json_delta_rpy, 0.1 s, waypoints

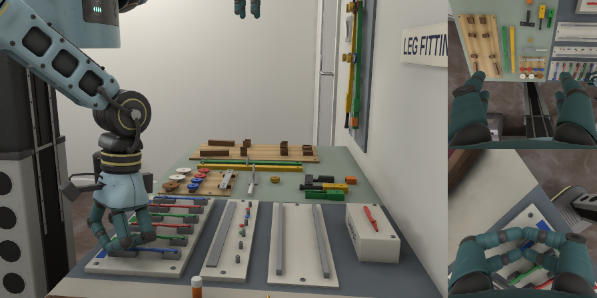R 273 -376 10, -6 -6 -100, -76 66 0, 0, tips 19 -7 108, 19 7 109, -19 8 109, -19 -8 109. L 434 124 409, 0 0 -100, 0 -100 0, 112, tips 19 66 131, 19 -66 131, -19 -66 131, -19 66 131. Base. Camera 515 -957 316, -13 97 -23, 99 13 -1

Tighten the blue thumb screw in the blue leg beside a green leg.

{"right": {"position": {"x": -5.8, "y": 14.9, "z": 0.1}, "rotation": {"roll": 0.0, "pitch": 0.1, "yaw": -48.7}, "thumb": {"thumb_x": 0.0, "thumb_y": 0.8, "thumb_z": 0.4}, "index": {"index_x": 0.0, "index_y": -0.9, "index_z": -0.5}, "middle": {"middle_x": 0.0, "middle_y": -2.0, "middle_z": -1.0}, "ring": {"ring_x": 0.0, "ring_y": 1.9, "ring_z": -1.0}}, "left": {"position": {"x": 0.3, "y": -0.2, "z": 0.3}, "rotation": {"roll": -0.1, "pitch": -0.1, "yaw": 0.0}}, "base": {"forward": 0.1, "left": 0.0, "turn_left": 0.0}}
